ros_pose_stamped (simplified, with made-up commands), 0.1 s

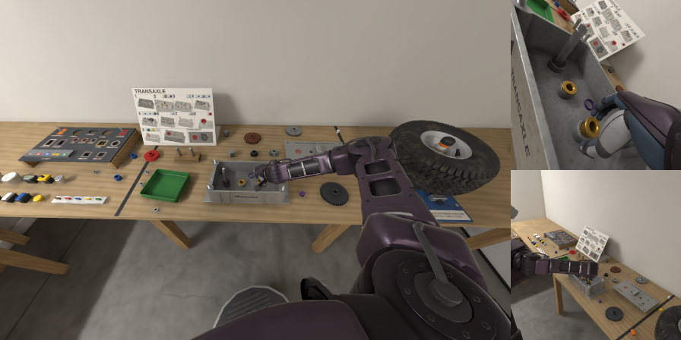R 539 -205 60, 7 -7 -100, 99 15 6, 42, tips 13 12 104, 20 67 106, 6 67 105, -9 34 55, -19 33 48. Base. Head -20 50. Camera 124 -29 671, 60 -22 -77, -34 -94 0
pose: {position: {x: 0.5386, y: -0.2050, z: 0.0603}, orientation: {x: 0.651, y: 0.757, z: -0.002, w: 0.048}}
gripper: {position: 0.0424}
thumb: {thumb_x: 0.0128, thumb_y: 0.0119, thumb_z: 0.1044}
index: {index_x: 0.0199, index_y: 0.0667, index_z: 0.1056}
middle: {middle_x: 0.0057, middle_y: 0.0670, middle_z: 0.1048}
ring: {ring_x: -0.0086, ring_y: 0.0338, ring_z: 0.0549}
little: {little_x: -0.0186, little_y: 0.0334, little_z: 0.0478}
base: {forward: 0.0000, left: 0.0000, turn_left: 0.000}
head: {pan: -0.349, tilt: 0.873}

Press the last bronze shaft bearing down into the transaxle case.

pose: {position: {x: 0.5399, y: -0.2045, z: 0.0713}, orientation: {x: 0.650, y: 0.760, z: 0.003, w: 0.014}}
gripper: {position: 0.0421}
thumb: {thumb_x: 0.0126, thumb_y: 0.0116, thumb_z: 0.1045}
middle: {middle_x: 0.0056, middle_y: 0.0679, middle_z: 0.1049}
ring: {ring_x: -0.0087, ring_y: 0.0340, ring_z: 0.0556}
little: {little_x: -0.0180, little_y: 0.0333, little_z: 0.0488}
base: {forward: 0.0001, left: 0.0002, turn_left: 0.000}
